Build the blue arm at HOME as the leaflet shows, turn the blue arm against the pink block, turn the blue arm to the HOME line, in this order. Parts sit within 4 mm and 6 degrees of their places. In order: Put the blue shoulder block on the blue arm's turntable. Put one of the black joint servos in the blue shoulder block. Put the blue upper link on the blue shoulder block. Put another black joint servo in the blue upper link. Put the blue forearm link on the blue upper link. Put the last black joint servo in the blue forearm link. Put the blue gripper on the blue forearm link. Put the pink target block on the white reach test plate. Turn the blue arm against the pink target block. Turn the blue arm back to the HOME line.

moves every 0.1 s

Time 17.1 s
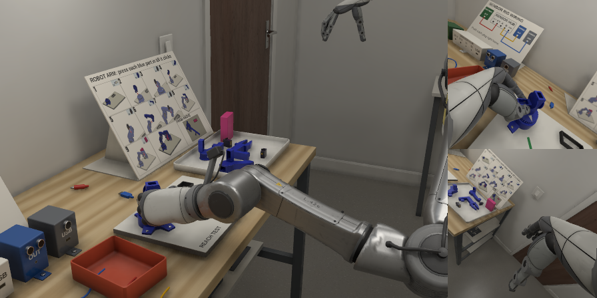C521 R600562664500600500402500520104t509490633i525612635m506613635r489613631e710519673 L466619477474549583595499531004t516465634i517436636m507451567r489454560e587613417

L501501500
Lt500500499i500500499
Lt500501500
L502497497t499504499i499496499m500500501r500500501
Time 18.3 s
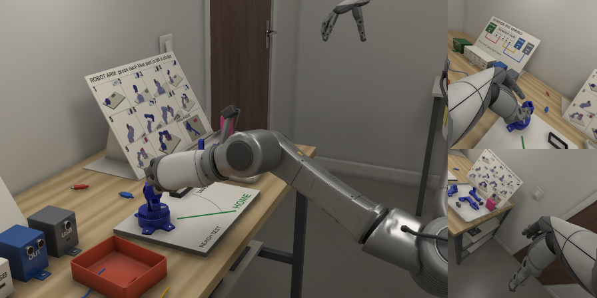C521 R600562664500600500402500520104t509490633i525612635m506613635r489613631e710519673 L474600477471555578593498536011t515468634i516429635m507453580r489457571e587607412

L515477553493494497500t500501500i500501500m500500501r500500501
L516480553493494497500t500499500i500502500r500500501e463499524
L516483554493494497500t501489497i502512496m500500499r500500498e460497527
L516488554493494497500t500502501i500499501m499500500r500500499e458497534
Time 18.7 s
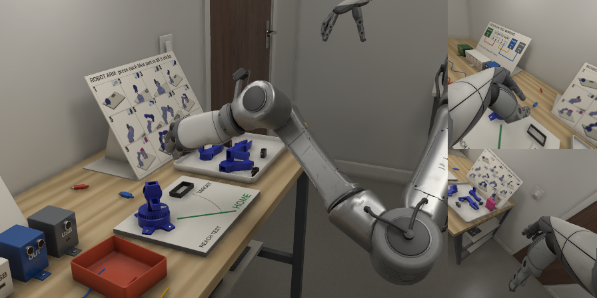C521 R600562664500600500402500520104t509490633i525612635m506613635r489613631e710520673 L479592499466564569589499545003t516464633i517436635m507453580r489457571e573608422

L516493555493494496500t499502501i499496501r500500501e457497541
L516497556493494495500m500500501r500500501e457497547
L516497556494494495500r500500501e459497553
L516498556493494495500i500499500e461496559
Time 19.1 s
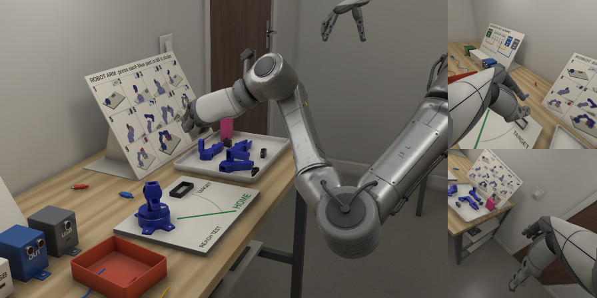C521 R600562664500600500402500520104t509490633i525612635m506613635r489613631e710519673 L485591522464572559584498554007t516466634i516433636m507453581r489457571e555607441

L515498555493494495500e465495564
L515498553493495495500e471494565
L515498551494495495500e474486557
L515497551494496496500e460445530
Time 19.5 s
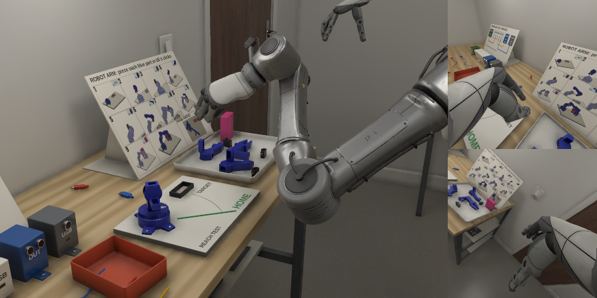C521 R600562664500600500402500520104t509490633i525612635m506613635r489613631e710519673 L491591544464580549579498561007t516466634i517433635m507453581r489457571e542604466

L515498551494495496500e449406516
L514500548494494495500e456398527
L514503549494493493500e472418546
L514506551494494493500e486441559
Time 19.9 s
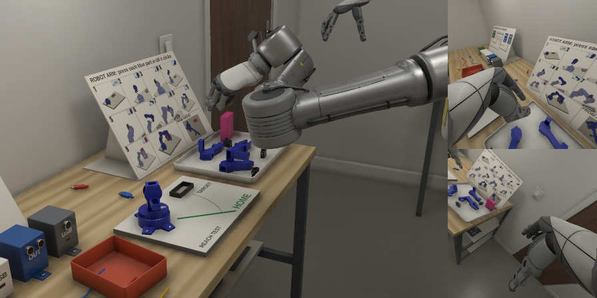C521 R600562664500600500402500520104t509490633i525612635m506613635r489613631e710519673 L497592566464585538573500568007t516466634i517433635m507453581r489457572e525568479

L515512551494494493500e496463562
L515516550495494493500e504479564
L514518550495494493500e510488564
L514519549496495494500e515493563
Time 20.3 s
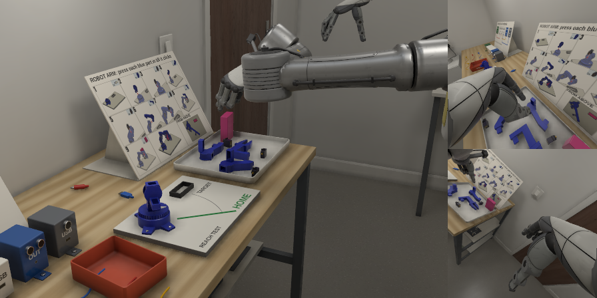C521 R600562664500600500402500520104t509490633i525612635m506613635r489613631e710519673 L502598585468591528567500574007t516466634i517433635m507453581r489457572e526557506

L513526544496495495500e518502555
L511531536497496496500
L506534520
L502530505
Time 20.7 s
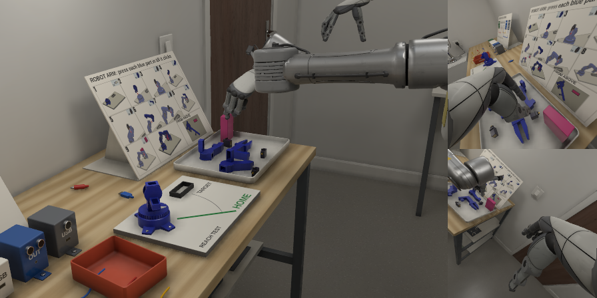C521 R600562665500600500402500520104t509490633i525612635m506613635r489613631e710519673 L507611603473594520561501579007t516466634i517433635m507453581r489457572e532560525

L501519497
hold
hold
hold
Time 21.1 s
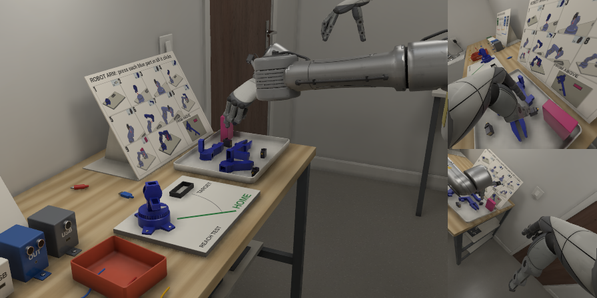C521 R600562664499600500402499520104t509490633i525612635m506613635r489613631e710519672 L507616602473594521562500579007t516466634i517433635m507453581r489457572e533563524

L499510500
L497521500
L496528501500501500500e505513504
L496529501e506513505
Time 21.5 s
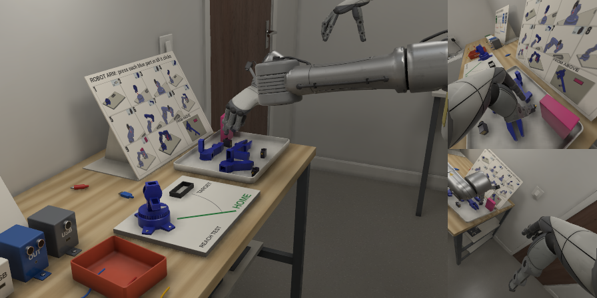C521 R600562664499600500402500520104t509490633i525612635m506613635r489613631e710519673 L505623603473594521562500579007t516466634i517433635m507453581r489457572e534567525

L497522501e505510505
L497513501
L499505500
hold
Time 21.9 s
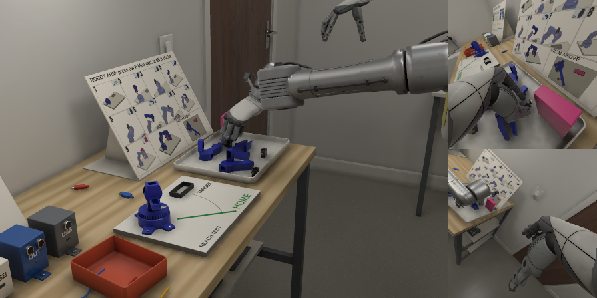C521 R600562664499600500402500520104t509490633i525612635m506613635r489613631e710519672 L504630604473594521562500578007t516466634i517433635m507453581r489457572e535570526

hold
Lt500498500i500501500
Lt501495500i500505500
Lt501495500
Lt501495500i501505500
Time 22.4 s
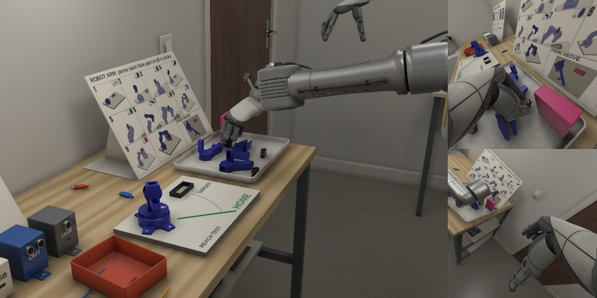C521 R600562664499600500402499520104t509490633i525612635m506613635r489613631e710519673 L504630604473594521562500578002t516463634i517436636m507453580r489457572e535570526

Lt500499500i500501500
Lt502485495i503515495m500500498r500500498
Lt503471487i505529486m500500496r500500497
Lt505461479i508539477r500500497
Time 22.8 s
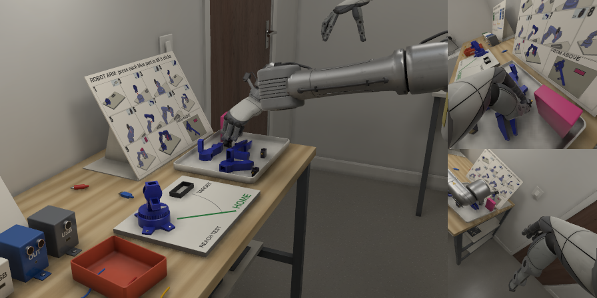C521 R600562664499600500402499520104t509490633i525612635m506613635r489613631e710519673 L504630604473594521562500578000t517461634i518438636m507453579r489457571e535570526

Lt505462480m500500497r500500497
Lt505462480i507539477m500500497r500500497
Lt505463480m500500497r500500497
Lt505463480m500500497r500500497
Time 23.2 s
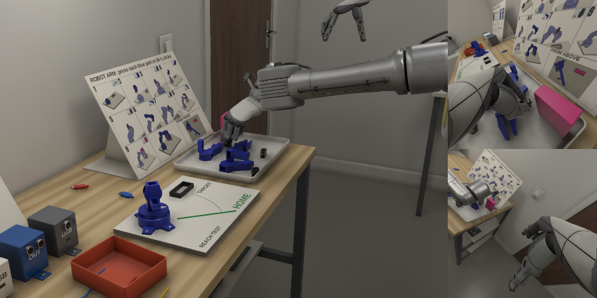C521 R600562664499600500402500520104t509490633i525612635m506613635r489613631e710519673 L504630604473594521562500578000t517459634i518438635m507453575r489457566e535570526

Lt505463480m500500497r500499497
Lt505463480m500500497r500499497
Lt505463480m500500497r500499497
Lt505463480m500500497
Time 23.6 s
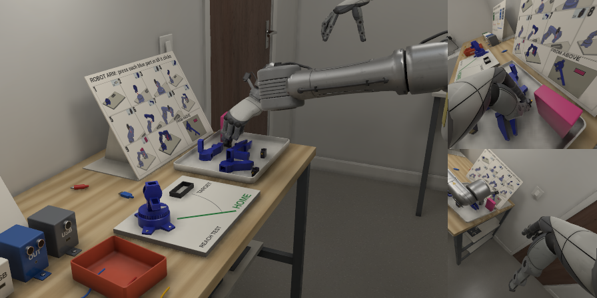C521 R600562664499600500402500520104t509490633i525612635m506613635r489613631e710519673 L504630604473594521562500578000t517459634i518438635m507453571r489456562e535570526

L500498498t505463480m500499497r500499498
L500492498t505463480
L500484499t505463480r500498499
L501474499t505463480
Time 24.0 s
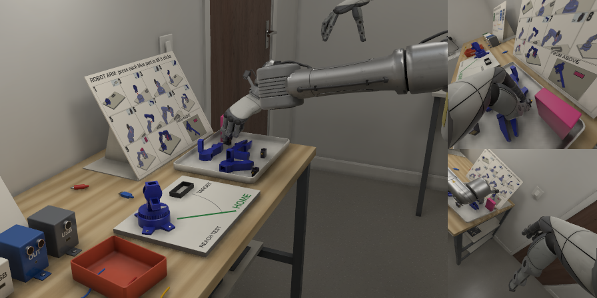C521 R600562664499600500402500520104t509490633i525612635m506613635r489613631e710519673 L504627604473594521562500578000t517459634i518438635m507452568r489454560e535569526

L501468499t505463480
L500471498t505463480
L500479498t505463480e498485501
L500488499t505463480e500492503
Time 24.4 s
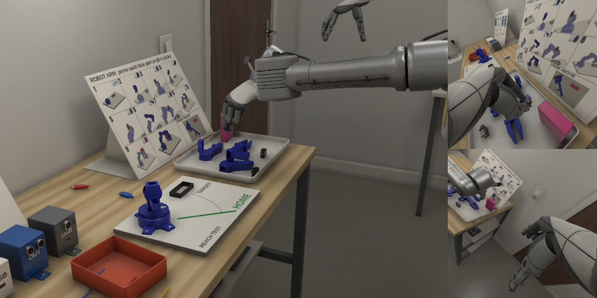C521 R600562664499600500402499520104t509490633i525612635m506613635r489613631e710519672 L504616604473594521562500578000t517459634i518438635m507452568r489453560e533563525

Lt505463480e501497503
Lt505463480
Lt505463480
L500498496t505463480
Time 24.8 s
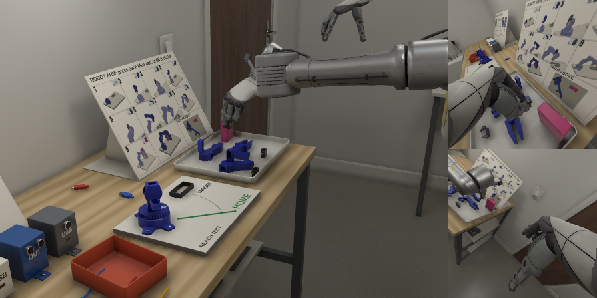C521 R600562664499600500402500520104t509490633i525612635m506613635r489613631e710519673 L504615604473594521562500578000t517459634i518438635m507452568r489453560e533562525

L497495487500502500500t505463480
L494490474501503500500t505463480
L490486460502505500500t505463480
L487483452502506500500t505463480i508540476e482490449
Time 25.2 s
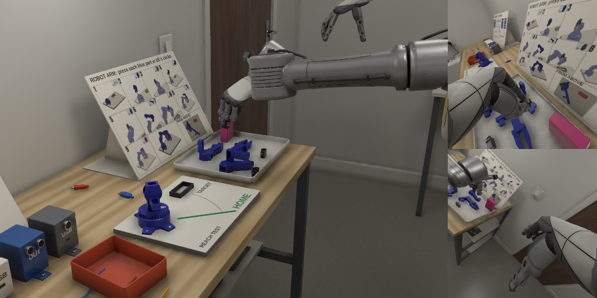C521 R600562664499600500402499520104t509490633i525612635m506613635r489613631e710519672 L503613597474594523565500576000t517459634i518438635m507452568r489453560e528561514

L485481448501506500500t505463480e484486444
L486482448501506500500t505463480e488486443
L486485448501506500500t505463480e492487441
L485487447502506500500t505463480
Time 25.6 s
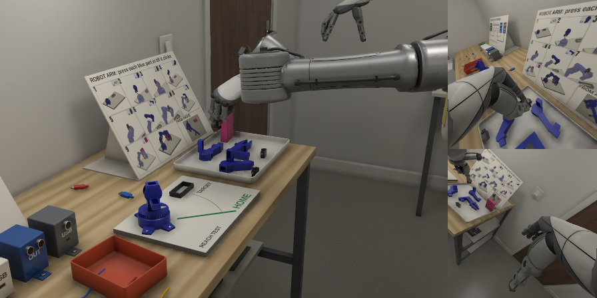C521 R600562664499600500402499520104t509490633i525612635m506613635r489613631e710519672 L496605574475593528572498569000t517459634i518438635m507452568r489453560e523555489

L485492445502506500500t505463480
L485497445502506500500t504463480e505491438
Re497501502 L485499445502507500500t504463480
L485499446501507500500t504463480
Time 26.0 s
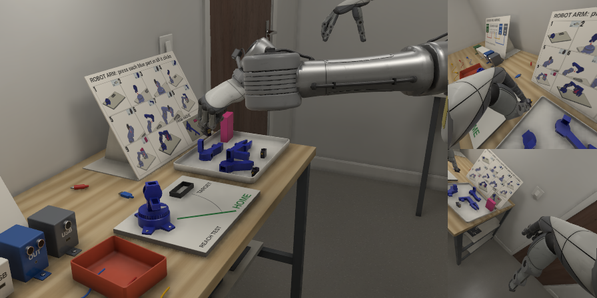C521 R600562664499600500402500520104t509490633i525612635m506613635r489613631e710520672 L490603552478592533578496562000t517459634i518438635m507452568r489453560e526551462

L485499445502506500500t504463481
L486501445502506500500t504464481
L485499445502506501500t504463481
L485499446502507501500t505463480
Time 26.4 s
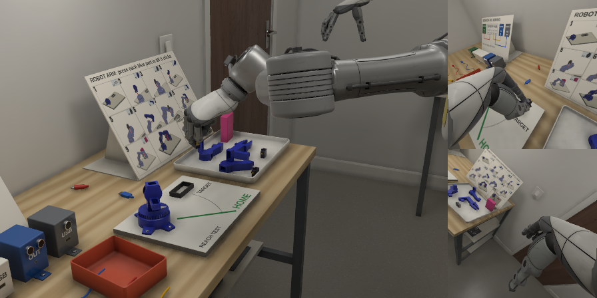C521 R600562664499600500402499520104t509490633i525612635m506613635r489613631e710519672 L484603529481591537584495554000t517459634i518438635m507452568r489453560e535546438

L486500445502507500500t505463480
L486499446502506500500t505463480e532478458
L485499445502506500500t504463481
L485498446502506500500t504463481
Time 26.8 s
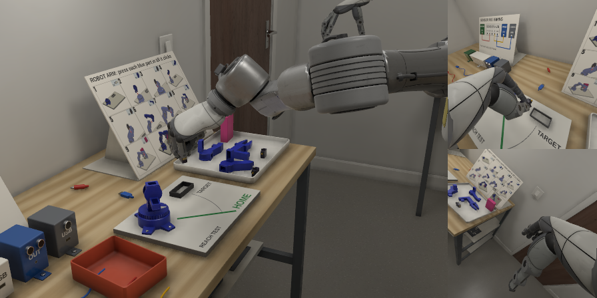C521 R600562664499600500402499520104t509490633i525612635m506613635r489613631e710519672 L478603507485590541589494546000t517459634i518438635m507452568r489453560e549538420

L485497445502506500500t504463481
L485497446503506500500t504463481
L486497446503507500500t504463481
L486499448502506501500t504463481
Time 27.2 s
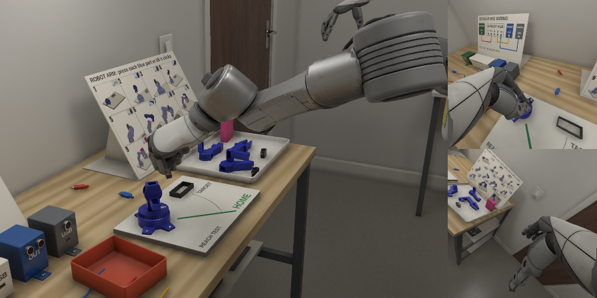C521 R600562664499600500402499520104t509490633i525612635m506613635r489613631e710519673 L472603484489588546593492537000t517459634i518438635m507452568r489453560e562530410

L487507461501505501500t504463481
L489516478501504500500t504463481
L493519494t504463481
L497517503t504464481
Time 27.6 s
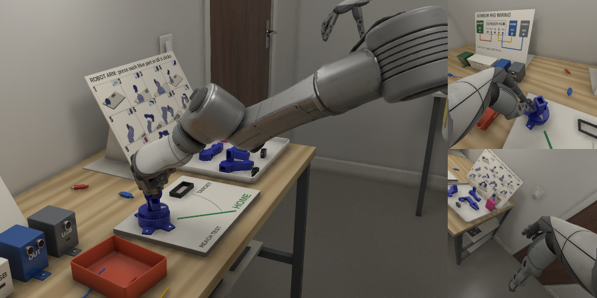C521 R600562664500600500402500520104t509490633i525612635m506613635r489613631e710520673 L467608473492588548595492531000t517459634i518438635m507452568r489453560e564530408

L500509505t504464481
Lt504464481
Lt504463481
Lt504463481
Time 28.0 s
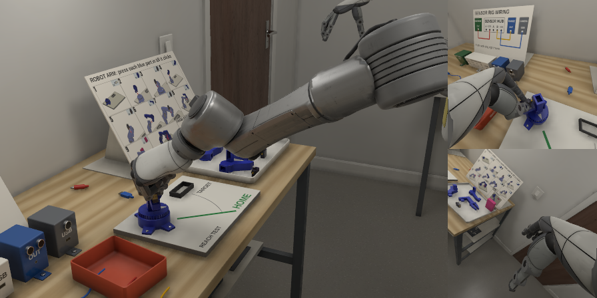C521 R600562664499600500402499520104t509490633i525612635m506613635r489613631e710519673 L467611475492588547595492531000t517459634i518438635m507452568r489453560e562532409

Lt504464481
Lt504464481
L501499501t504464481
L501499501t504464481
Lt504464481
